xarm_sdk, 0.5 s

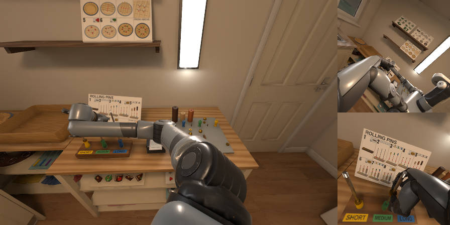R 696 -353 198, 31 11 -95, 18 -98 -5, 7, tips 17 29 107, 25 60 109, 6 45 63, -14 43 56. L 169 295 632, -27 -93 -24, -96 28 -1, 96, tips 17 13 122, 29 -106 123, 6 -107 125, -18 -107 121. Base. Head -62 34. Camera 92 -78 662, 39 -73 -56, -88 -47 0
right.set_servo_cartesian([696.4, -352.5, 197.9, -176.8, -18.6, 9.5])
right.set_gripper_position(61)
right.move_thumb(16.7, 28.9, 107.4)
right.move_index(25.1, 59.6, 109.3)
right.move_middle(5.6, 45.1, 63.3)
right.move_ring(-13.5, 42.5, 56.1)
left.set_servo_cartesian([169.3, 294.5, 632.2, -178.4, -76.0, -107.7])
left.set_gripper_position(850)
left.move_thumb(16.9, 12.7, 121.9)
left.move_index(29.1, -106.0, 123.5)
left.move_middle(5.6, -106.9, 124.6)
left.move_ring(-18.0, -107.0, 121.0)
base.move(0.0, 0.0, 0.0)
head.move(-62.0, 34.0)

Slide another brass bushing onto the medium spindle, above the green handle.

right.set_servo_cartesian([695.4, -351.9, 130.9, -176.9, -18.7, 9.4])
right.set_gripper_position(0)
right.move_thumb(18.3, 33.7, 105.7)
right.move_index(25.1, 51.9, 105.2)
right.move_middle(5.6, 45.2, 63.3)
right.move_ring(-13.4, 42.1, 56.7)
left.set_servo_cartesian([169.2, 294.3, 632.2, -178.4, -76.0, -107.8])
left.move_thumb(16.8, 12.6, 122.0)
base.move(0.0, -0.1, 0.0)
head.move(-61.9, 34.0)
